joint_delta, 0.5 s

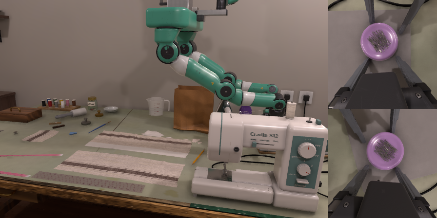R joints -10 51 35 -161 79 110, 502 -31 41, 8 34 -94, 97 -22 0, 80. L joints -5 50 37 -160 82 104, 503 76 41, 7 -35 -93, -98 -20 0, 80. Torso joints 344. Base. Camera 312 -1311 530, -28 92 -26, 96 29 1

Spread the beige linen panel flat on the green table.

R553476757562715539500 L544490726565699545501 B500500500
